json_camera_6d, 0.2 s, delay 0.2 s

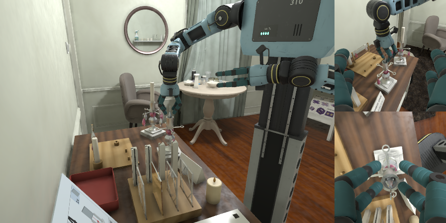R 10 -8 935, -1 86 50, 100 -4 8, 24, tips 19 -20 131, 19 20 131, -19 20 131, -19 -20 131. L 219 -122 718, -74 -5 67, 66 -24 71, 112, tips 19 66 131, 19 -66 131, -19 -66 131, -19 66 131. Base. Camera 1306, 0 -95 -32
{"right": {"position": [0.010, -0.008, 0.935], "rotation": [-0.093, -0.501, 0.861, 0.996, -0.042, 0.084], "gripper": 0.024, "thumb": [0.019, -0.020, 0.131], "index": [0.019, 0.020, 0.131], "middle": [-0.019, 0.020, 0.131], "ring": [-0.019, -0.020, 0.131]}, "left": {"position": [0.219, -0.122, 0.718], "rotation": [-0.131, -0.969, -0.211, 0.659, -0.244, 0.711], "gripper": 0.112, "thumb": [0.019, 0.066, 0.131], "index": [0.019, -0.066, 0.131], "middle": [-0.019, -0.066, 0.131], "ring": [-0.019, 0.066, 0.131]}, "base": [0.000, 0.000, 0.000]}

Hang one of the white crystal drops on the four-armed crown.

{"right": {"position": [0.011, -0.002, 0.938], "rotation": [-0.094, -0.499, 0.861, 0.996, -0.039, 0.086], "gripper": 0.024, "thumb": [0.019, -0.021, 0.131], "index": [0.019, 0.020, 0.131], "middle": [-0.019, 0.020, 0.131], "ring": [-0.019, -0.020, 0.131]}, "left": {"position": [0.218, -0.122, 0.718], "rotation": [-0.131, -0.969, -0.211, 0.660, -0.244, 0.711], "gripper": 0.112, "thumb": [0.019, 0.066, 0.131], "index": [0.019, -0.066, 0.131], "middle": [-0.019, -0.066, 0.131], "ring": [-0.019, 0.066, 0.131]}, "base": [0.000, 0.000, 0.000]}
